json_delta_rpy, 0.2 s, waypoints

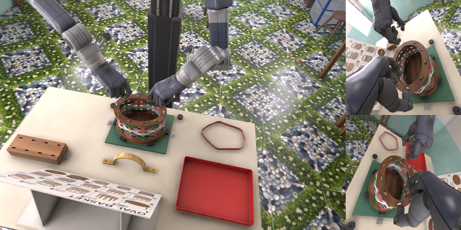R 402 -85 175, 0 0 -100, 32 95 0, 24, tips 17 20 106, 16 74 108, 6 44 74, -10 40 66, -21 39 60. L 404 92 174, 0 0 -100, -30 95 0, 23, tips 16 -20 107, 17 -74 108, 6 -44 74, -10 -40 66, -22 -39 59. Base. Camera 977 170 813, -63 -5 -77, -16 98 7

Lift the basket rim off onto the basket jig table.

{"right": {"position": {"x": -0.1, "y": 0.5, "z": -14.5}, "thumb": {"thumb_x": 0.0, "thumb_y": -0.1, "thumb_z": 0.0}, "index": {"index_x": -0.2, "index_y": 0.1, "index_z": 0.0}, "middle": {"middle_x": 0.0, "middle_y": 0.1, "middle_z": 0.2}, "ring": {"ring_x": 0.4, "ring_y": 0.1, "ring_z": 0.1}, "little": {"little_x": 0.3, "little_y": 0.5, "little_z": -0.1}}, "left": {"position": {"x": -0.1, "y": 0.5, "z": -14.4}, "rotation": {"roll": 0.1, "pitch": 0.1, "yaw": 0.2}, "thumb": {"thumb_x": 0.1, "thumb_y": -0.8, "thumb_z": -0.5}, "index": {"index_x": 0.0, "index_y": -0.1, "index_z": 0.1}, "middle": {"middle_x": 0.0, "middle_y": 0.0, "middle_z": -0.8}, "ring": {"ring_x": 0.2, "ring_y": 0.0, "ring_z": -0.3}, "little": {"little_x": 0.5, "little_y": 0.6, "little_z": -0.3}}, "base": {"forward": -0.1, "left": -0.4, "turn_left": 0.0}}
